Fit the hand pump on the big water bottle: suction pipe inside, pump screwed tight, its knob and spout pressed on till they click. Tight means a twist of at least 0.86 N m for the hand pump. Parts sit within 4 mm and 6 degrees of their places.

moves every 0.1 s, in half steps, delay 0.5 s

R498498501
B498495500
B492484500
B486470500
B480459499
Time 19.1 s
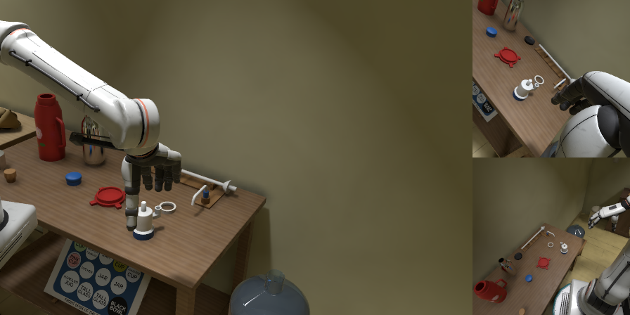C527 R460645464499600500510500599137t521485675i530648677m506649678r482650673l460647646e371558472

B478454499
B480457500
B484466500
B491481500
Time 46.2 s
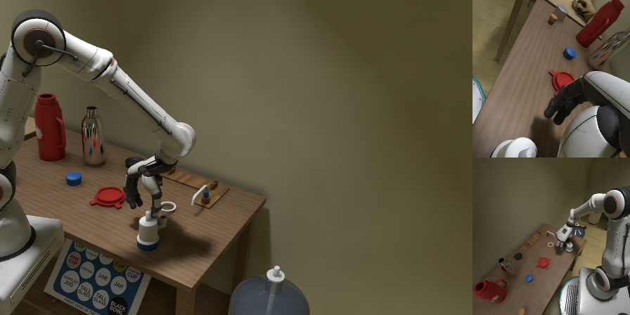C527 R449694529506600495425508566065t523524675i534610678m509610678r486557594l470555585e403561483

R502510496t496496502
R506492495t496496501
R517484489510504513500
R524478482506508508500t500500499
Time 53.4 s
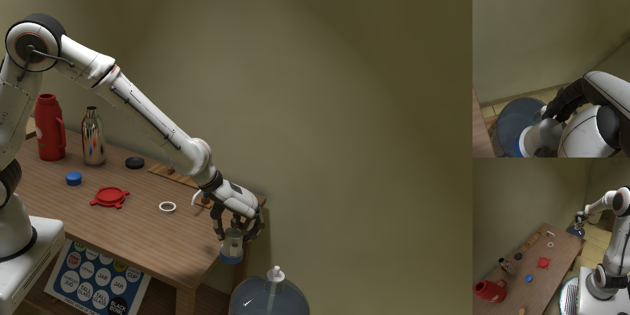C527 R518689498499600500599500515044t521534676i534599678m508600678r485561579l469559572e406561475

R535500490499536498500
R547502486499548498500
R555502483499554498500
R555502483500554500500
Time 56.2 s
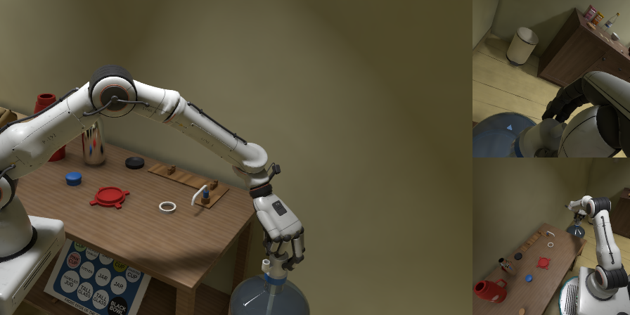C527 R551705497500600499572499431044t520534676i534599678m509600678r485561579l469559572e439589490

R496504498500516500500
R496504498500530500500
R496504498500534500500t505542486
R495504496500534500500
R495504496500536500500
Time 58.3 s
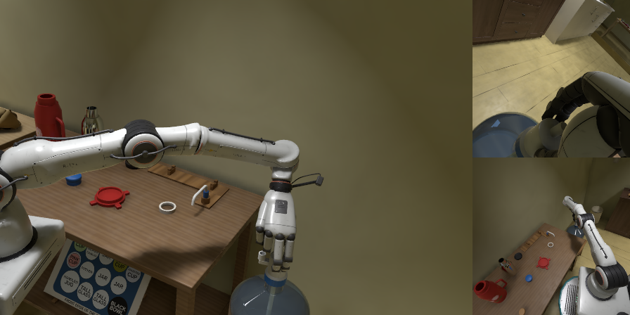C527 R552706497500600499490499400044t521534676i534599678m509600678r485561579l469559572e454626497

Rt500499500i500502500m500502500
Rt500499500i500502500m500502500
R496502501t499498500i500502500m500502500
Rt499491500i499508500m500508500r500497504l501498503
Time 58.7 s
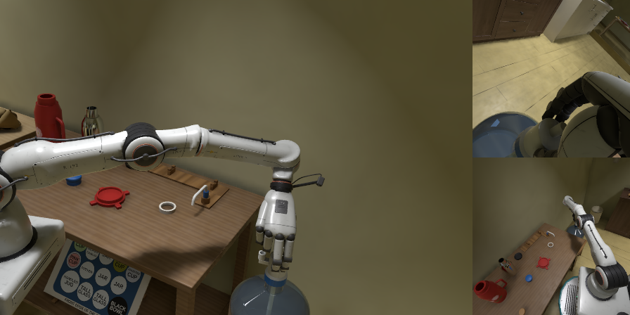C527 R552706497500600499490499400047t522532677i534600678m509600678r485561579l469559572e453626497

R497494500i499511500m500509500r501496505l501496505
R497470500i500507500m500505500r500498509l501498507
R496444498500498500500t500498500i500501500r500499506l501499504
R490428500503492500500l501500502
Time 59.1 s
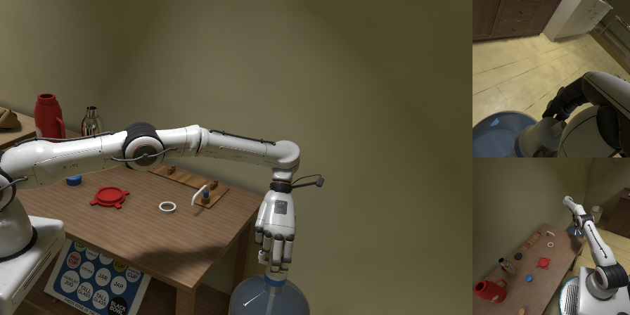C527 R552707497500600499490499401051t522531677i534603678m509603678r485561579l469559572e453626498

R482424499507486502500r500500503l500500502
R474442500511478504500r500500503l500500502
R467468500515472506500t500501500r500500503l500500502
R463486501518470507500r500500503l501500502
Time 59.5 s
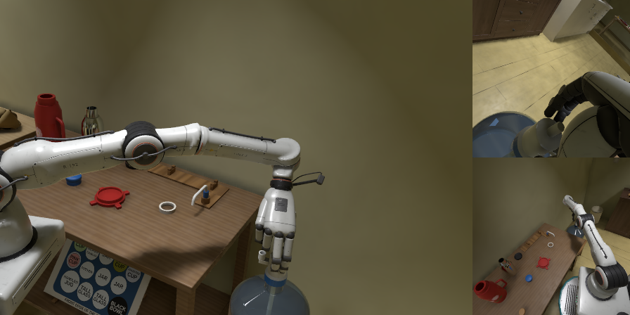C527 R552701497500600499491499400067t521522677i534612678m509610678r486558588l469556579e453623497

R462486499516468505500l501500503
R463484501516468505500
R463482501516466505500
R464484500516468505500
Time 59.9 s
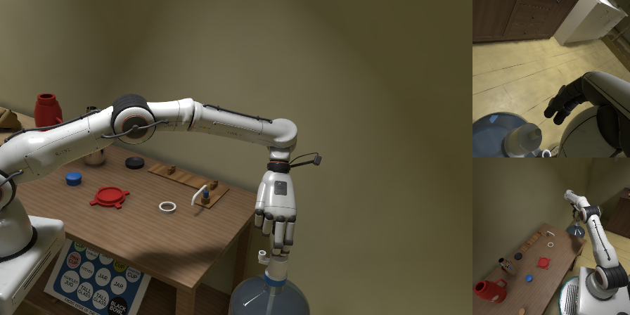C527 R545690498495600509509509401067t521522677i534611678m509610678r486557592l469556582e446602494

R464484500518468507500
R464486503518468507500
R464486503516468505500
R467486503515470503500
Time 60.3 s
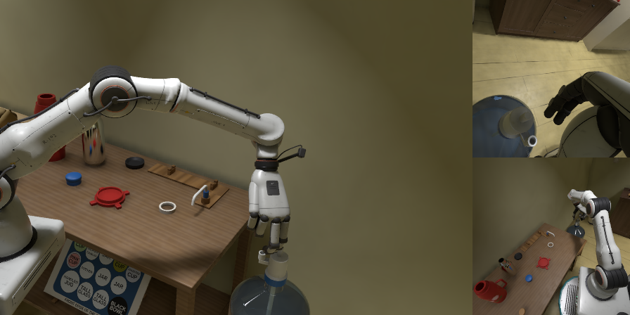C527 R538687499489598518530521407066t521523677i534611678m509610678r486557594l470556584e436585488

R471488502514474505500
R476490501511480504500
R483494501508486504500
R490494500506492501500
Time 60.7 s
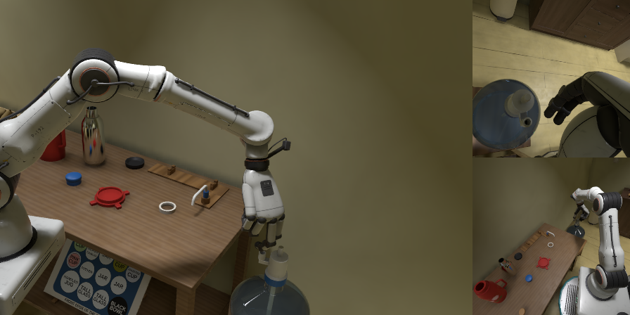C527 R530685500479594526550534420066t521523677i534611678m509610678r486557594l470556584e429576483

hold
R497498500500500500500
hold
hold
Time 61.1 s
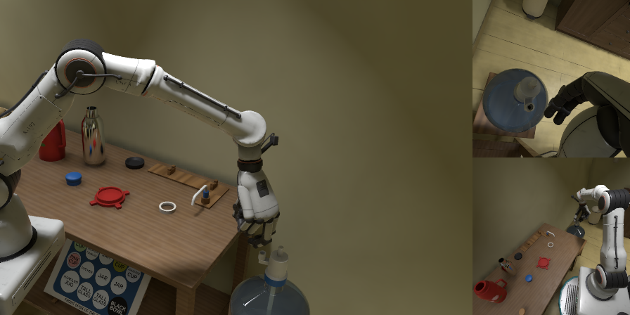C527 R525682501471591531562542433066t521523677i534611678m509610678r486557594l470556584e425573480

Rt514507501i501511500m500504501r500500501
Rt553533493i502534497m500528504r500497514l500500503
Rt574564472i503565481m499564497r496526562l497505534
Rt558588448i503569469m498585477r488595572l485546562
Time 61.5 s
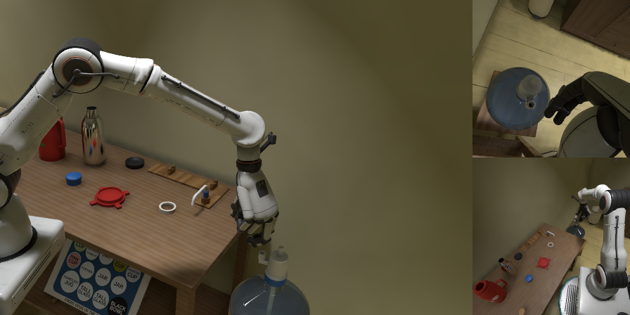C527 R524682501471591531562542434066t521523677i534611678m509610678r486557594l470556584e424572480

Rt507592436i502554465m497566471r490642528l478601544
Rt482561456i501527478m498533479r494612486l477606502
Rt487524482i500509491m499514488l485564478
Rt494503500i500497503m500502498r500514487
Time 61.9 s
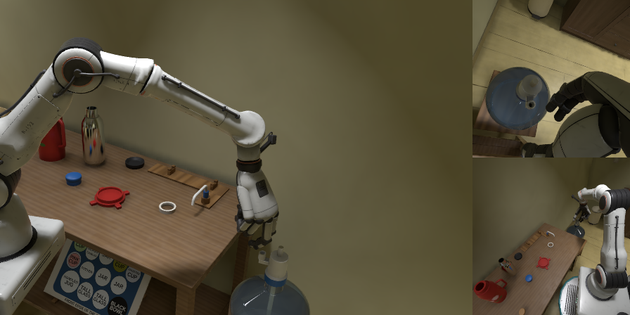C527 R524682501471591531562542434070t575554670i536648674m509643682r486556619l467553595e424572480

Rt495492512i502488511m500447526r501480514l499501499
Rt484483520i503471524m500371509r506404523l505453522
Rt471475521i503467524m501357445r510358476l519397501
Rt465479514i502475516m501410418r509388425l523394454
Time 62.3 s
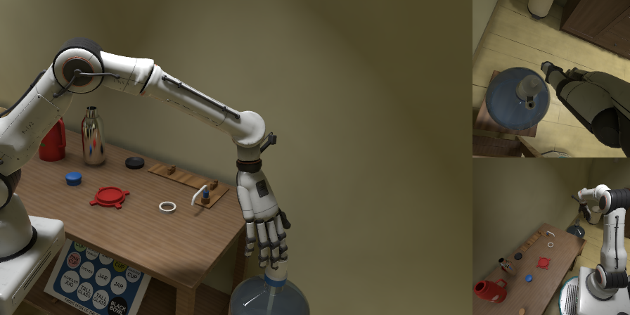C527 R525682501471591531562542434041t586643608i538701640m507709653r475697647l446665630e424572480

Rt468492505i501490505m501476441r504456419l508438431
Rt479495499i500494503l506488455
Rt484495498i500496502m500501491l504502484
R498500501t495490492i499493503m500502493r500500497l502501495
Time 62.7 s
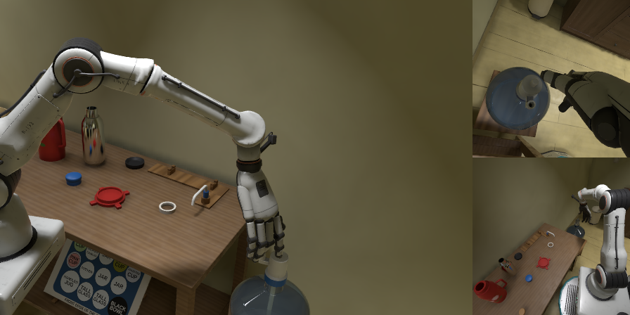C527 R524682501471591531562542434000t578620631i541674663m507580656r482598665l461614648e424572480

R498518501t500490499m500501495
R497542500t499494500
R497560500
R498562501
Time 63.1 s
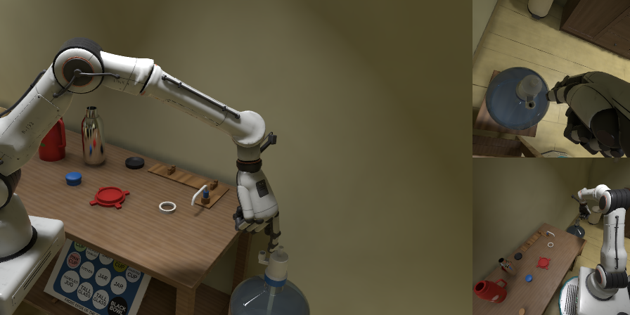C527 R524682501471591531562542434000t548620635i541660671m508556594r486554584l468553580e424572480

R493548508
R488526520
R491506540
R495500559
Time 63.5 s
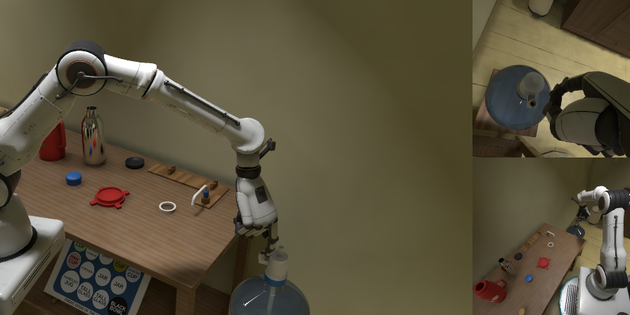C527 R524690501471591531562542434000t547612634i541656672m508557591r486553583l469553578e427574480

R509500564
R526500563i501498501
R542500551
R555500538i502495502
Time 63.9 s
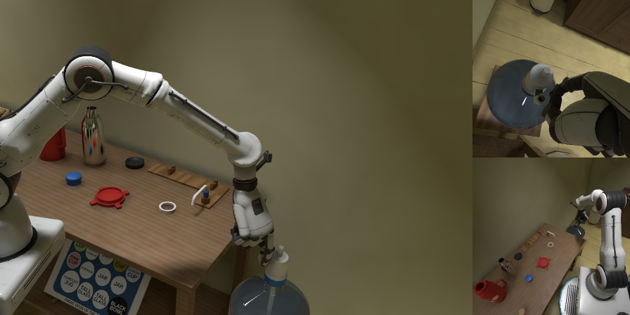C527 R523698505471591531562542434000t547610634i541656672m508557591r486553583l469553578e429576483

R562500518i503494502
R566500500
R561500478i505496502
R555500463i506498501
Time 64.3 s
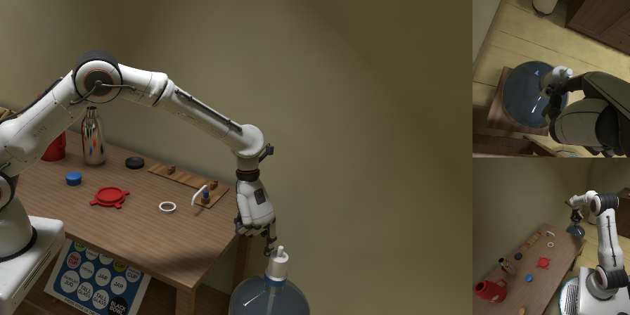C527 R530698518471591530561541433000t547610634i538660671m508557591r486553583l469553578e433582488

R544500448i508501500
R527502441i509504499
R507500431i513512496
R488500426i511518494
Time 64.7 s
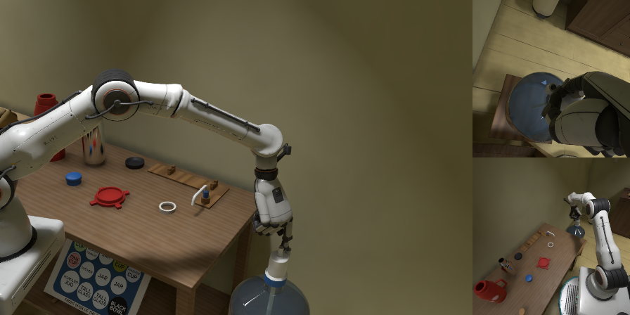C527 R541698517471591530560541431000t547610634i534652674m508557591r486553583l469553578e442593490

R465500436i508517494
R448498449i505513494
R434496470i500510496
R430498488i496507497
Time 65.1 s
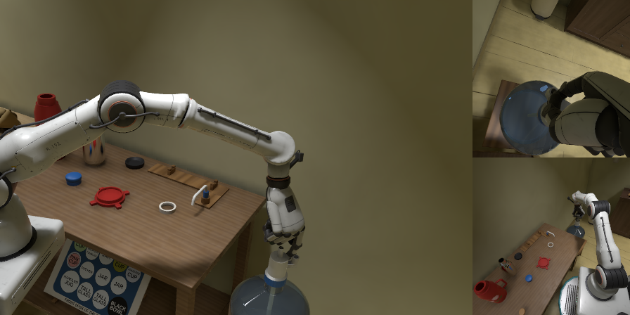C527 R546698506471591531561542433000t547610634i541642677m508557591r486553583l469553578e444595485

R433498512i494504499
R439500532i493501500
R451500548i493500500
R467500561i495498501
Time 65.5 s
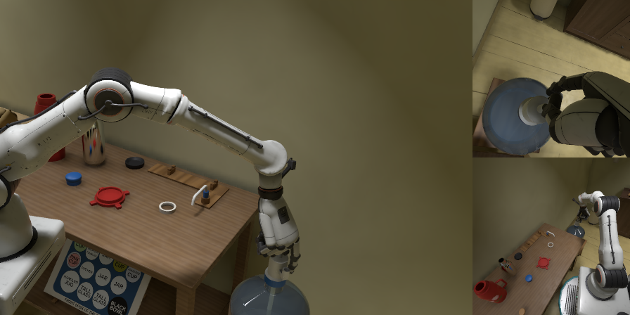C527 R537698496471591531563542435000t547610634i551659670m508557591r486553583l469553578e437584479

R487500568i494495502
R507500568i495493504
R528498562i498490505
R545500554i501491505
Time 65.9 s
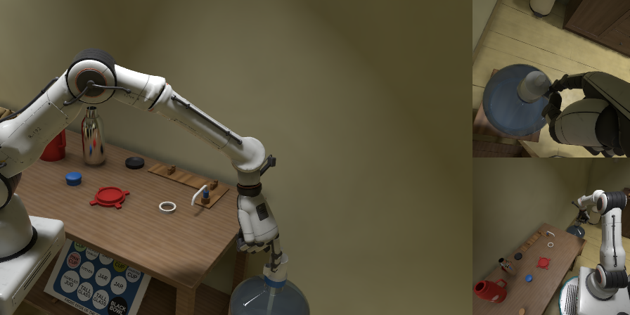C527 R525699502472591531563542434000t547610634i546667667m508557591r486553583l469553578e429577481

R558500536i502490504
R566500520i502489504
R567500498i503490504
R565500480i507492503
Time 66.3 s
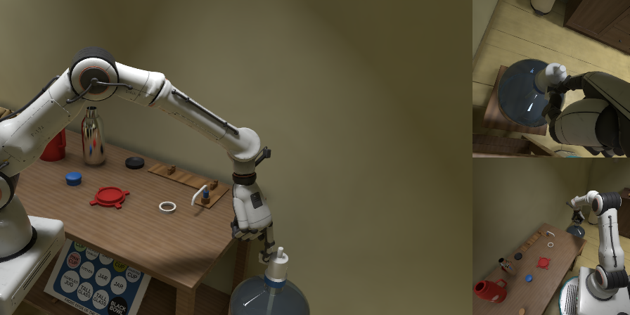C527 R525699515472591530561541432000t547610634i536664669m508557591r486553583l469553578e431580487

R555500460i509497501
R544500448i510498501
R525500440i510501500
R504500431i506505499
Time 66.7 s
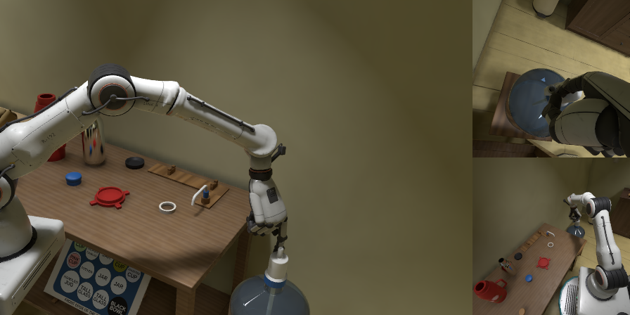C527 R540699518471591530560541432000t547610634i533651674m508557591r486553583l469553578e440591490

R479498430i503507498
R462498438i502509497
R448498452i502510496
R440498468i499509496
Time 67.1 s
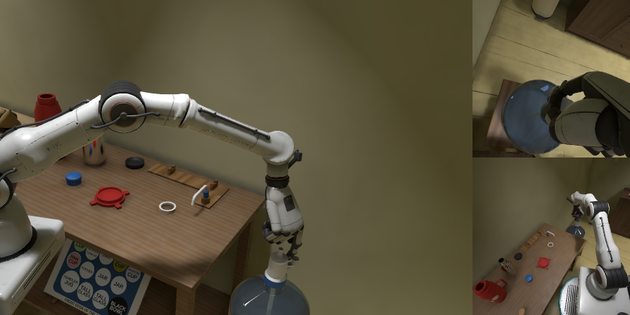C527 R547699509471591530561542433000t547610634i542642677m508557591r486553583l469553578e445596486

R454498480i496510496
Ri495512495
R504484492i493511496
R515464493i493508497
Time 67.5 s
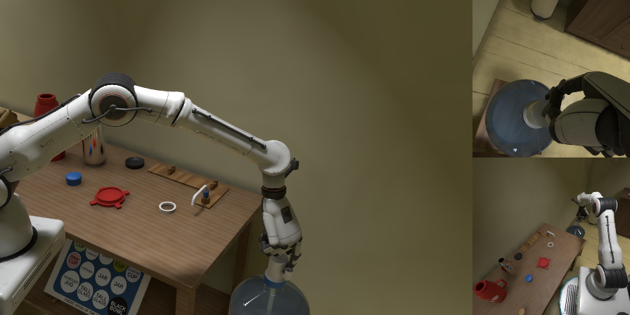C527 R540699498471591531563542435000t547610634i547647675m508557591r486553583l469553578e439587480

R515436496498502501500i495502500
R506416498497498500500i499496502
R506432498495490494500i500494503
R512466496493478488500
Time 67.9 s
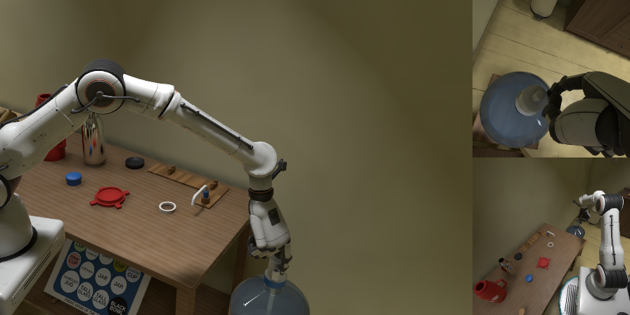C527 R535699496471591531563542435000t547610634i545660670m508557591r486553583l469553578e436583479

R517496492492472486500
R517504492492472483500
R515506493491472482500
R515506493491472482500
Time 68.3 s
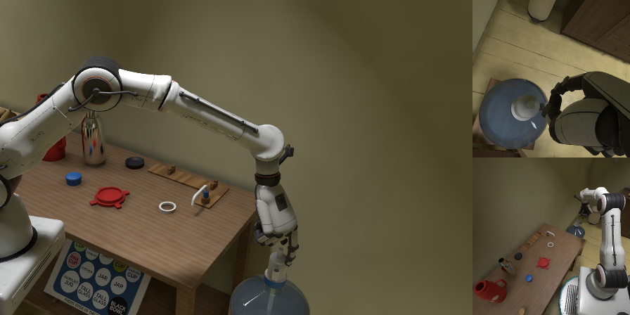C527 R538684495472592529565540436000t547610634i541659671m508557591r486553583l469553578e433579479

R517508492492472483500
R517506492494472482500
R514506492492472481500
R514508492491472482500
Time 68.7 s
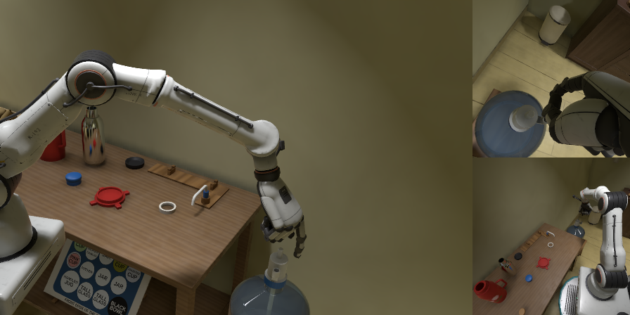C527 R542685493478596517582527450000t547610634i541657672m508557591r486553583l469553578e430577478

R514508492492474483500
R512506493493478485500
R508504494495484486500
R505502496497488490500
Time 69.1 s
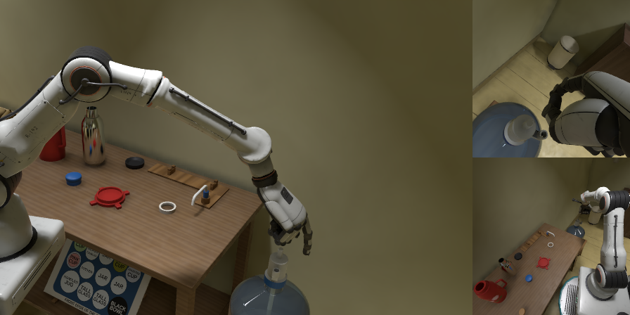C527 R546687490488599507594514468000t547610634i541657672m508557591r486553583l469553578e428575477

R503500498499492496500
hold
hold
hold
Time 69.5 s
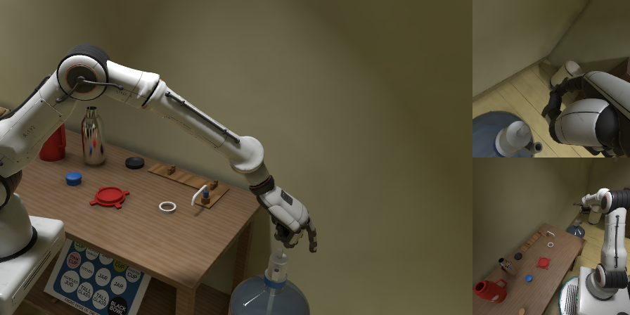C527 R550689489498600500599502485000t547610634i541657672m508557591r486553583l469553578e427574476

hold
hold
hold
hold
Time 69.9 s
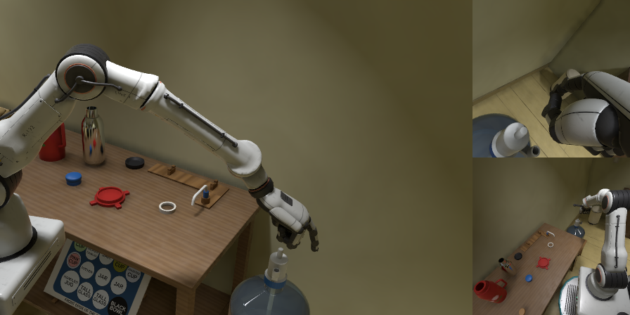C527 R550689488499600500599501487000t547610634i541657672m508557591r486553583l469553578e427574476

Rt500499501i500499500
Rt499484517i499498501m500498512
Rt493450538i496496503m499506545r500501502l500501501
Rt486413542i494494504m500545577r500502507l501501502
Rt481405525i495494504m502590570l501502505
Rt482426504i497496502m502583537l501501505
Rt488458495m501546507r500501502
Rt494481495m500515499r500501502
Rr500501502l501501502
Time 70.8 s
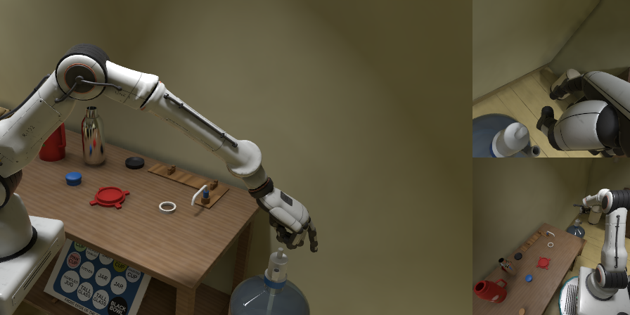C527 R550689488499600500599501487025t540562672i537653675m507564641r486554586l469554579e427574476

Rr500501502l501501501
Rr500501502
hold
hold
